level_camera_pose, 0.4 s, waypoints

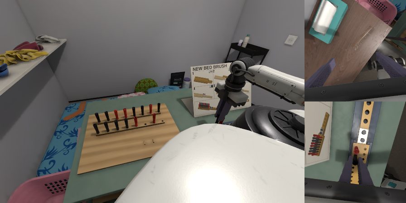R 332 445 446, 0 100 0, 25 0 -97, 16. L -566 269 -161, 0 100 0, 57 0 82, 128. Base. Head -55 38. Camera 1313, 0 62 79, 100 0 0
R583611361500600500525500403016 L359567210500600500557500582128 B500500500 E500500

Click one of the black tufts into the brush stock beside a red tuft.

R584612362500600500526500403006 B499500500
